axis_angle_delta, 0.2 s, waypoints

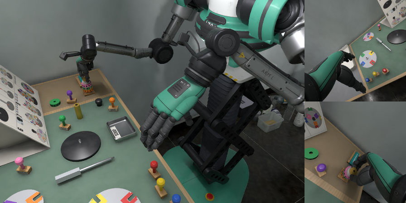R 509 -361 81, 0 1 -100, 11 -99 -1, 18, tips 15 29 124, 24 64 126, 6 60 125, -10 40 60, -21 40 54. L 448 288 269, 0 0 -100, -100 0 0, 96, tips 15 12 123, 21 -106 124, 4 -106 125, -12 -107 122, -28 -104 102. Base. Camera 648 613 640, -35 -71 -60, -89 46 -2

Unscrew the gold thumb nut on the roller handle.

right position: 0.0 -0.2 0.1; rotation: -0.01 -0.02 1.00 28.5; gripper: 0.3; thumb: 0.1 1.7 -0.6; index: -0.1 -0.9 -0.3; middle: 0.0 -0.7 -0.3; ring: 0.0 0.1 -0.1; little: 0.0 0.0 -0.1
left position: 0.0 0.0 0.0
base: 0.0 0.0 0.0
